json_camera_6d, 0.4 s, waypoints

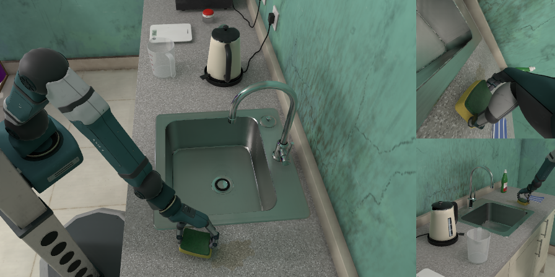R -33 296 930, 4 88 47, 99 2 -13, 77, tips 15 -1 124, 21 91 125, 4 92 125. Camera 1861, 1 -65 -76
{"arm": {"position": [-0.033, 0.296, 0.930], "rotation": [0.122, -0.476, 0.871, 0.992, 0.020, -0.128], "gripper": 0.077, "thumb": [0.015, -0.001, 0.124], "index": [0.021, 0.091, 0.125], "middle": [0.004, 0.092, 0.125]}}

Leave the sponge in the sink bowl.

{"arm": {"position": [-0.010, 0.256, 0.942], "rotation": [0.045, -0.484, 0.874, 0.997, -0.038, -0.072], "gripper": 0.062, "thumb": [0.016, 0.002, 0.124], "index": [0.021, 0.088, 0.125], "middle": [0.004, 0.091, 0.125]}}
